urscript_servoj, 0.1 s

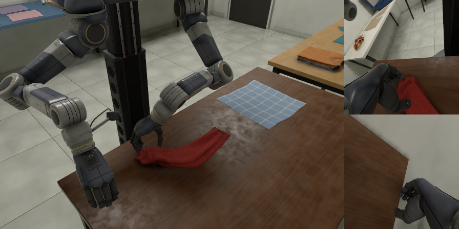R joints 89 60 -88 103 53 -62 13, 465 -382 252, 0 0 -100, 100 0 0, 28, tips 15 25 124, 21 69 125, 4 68 125, -12 69 122, -28 71 109. L joints -11 48 -62 73 70 -85 -64, 311 -151 192, 7 8 -99, 70 71 10, 54, tips 15 -13 124, 21 -81 125, 4 -81 125, -13 -81 122, -28 -83 109. Torso joints 610. Base. Camera 927 -499 835, -65 47 -59, 60 80 -1
servoj([1.5601, 1.0489, -1.5446, 1.8006, 0.9236, -1.0749, 0.2250]) # right
rq_move(180) # right
set_thumb([0.015, 0.025, 0.124]) # right
set_index([0.021, 0.069, 0.125]) # right
set_middle([0.004, 0.068, 0.125]) # right
set_ring([-0.012, 0.069, 0.122]) # right
set_little([-0.028, 0.071, 0.109]) # right
servoj([-0.1935, 0.8386, -1.0839, 1.2810, 1.2144, -1.4757, -1.1105]) # left
rq_move(113) # left
set_thumb([0.015, -0.013, 0.124]) # left
set_index([0.021, -0.081, 0.125]) # left
set_middle([0.004, -0.081, 0.125]) # left
set_ring([-0.013, -0.081, 0.122]) # left
set_little([-0.028, -0.083, 0.109]) # left
set_torso([0.610])
set_base([0.000, 0.000, 0.0000])

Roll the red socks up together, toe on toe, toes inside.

rq_move(179) # right
servoj([-0.1934, 0.8105, -1.0650, 1.2694, 1.2376, -1.4447, -1.1387]) # left
rq_move(110) # left
set_thumb([0.015, -0.012, 0.124]) # left
set_index([0.021, -0.082, 0.125]) # left
set_middle([0.004, -0.082, 0.125]) # left
set_ring([-0.013, -0.082, 0.121]) # left
set_little([-0.027, -0.084, 0.110]) # left
